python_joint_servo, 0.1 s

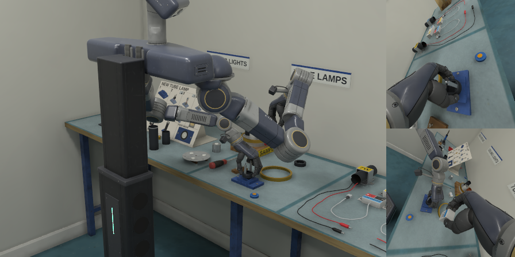R joints 40 59 -52 88 77 -92 -37, 505 -140 289, 0 0 -100, 32 95 0, 22, tips 15 29 124, 23 66 126, 6 65 125, -10 43 56, -22 42 50. L joints 28 48 -89 72 63 -44 -22, 500 -5 47, 0 0 -100, -46 89 0, 40, tips 15 -18 124, 24 -73 125, 6 -74 125, -10 -43 56, -22 -42 51. Torso joints 680. Base. Camera -927 -1222 858, 64 70 -31, 74 -68 0
right.servo_j([0.690, 1.024, -0.912, 1.543, 1.336, -1.605, -0.646])
right.gripper.move(0.022)
right.move_thumb(0.015, 0.029, 0.124)
right.move_index(0.023, 0.066, 0.126)
right.move_middle(0.006, 0.065, 0.125)
right.move_ring(-0.010, 0.043, 0.056)
right.move_little(-0.022, 0.042, 0.050)
left.servo_j([0.484, 0.842, -1.546, 1.249, 1.094, -0.760, -0.384])
left.gripper.move(0.040)
left.move_thumb(0.015, -0.018, 0.124)
left.move_index(0.024, -0.073, 0.125)
left.move_middle(0.006, -0.074, 0.125)
left.move_ring(-0.010, -0.043, 0.056)
left.move_little(-0.022, -0.042, 0.051)
torso.move(0.680)
base.move(0.000, 0.000, 0.000)

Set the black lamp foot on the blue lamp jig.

right.servo_j([0.688, 1.024, -0.912, 1.540, 1.336, -1.605, -0.647])
right.gripper.move(0.007)
right.move_thumb(0.018, 0.056, 0.114)
right.move_index(0.021, 0.050, 0.120)
right.move_middle(0.005, 0.051, 0.119)
left.servo_j([0.475, 0.838, -1.541, 1.227, 1.103, -0.752, -0.401])
left.gripper.move(0.025)
left.move_thumb(0.018, -0.051, 0.114)
left.move_index(0.022, -0.056, 0.121)
left.move_middle(0.006, -0.057, 0.119)
left.move_ring(-0.010, -0.042, 0.056)
left.move_little(-0.021, -0.041, 0.052)
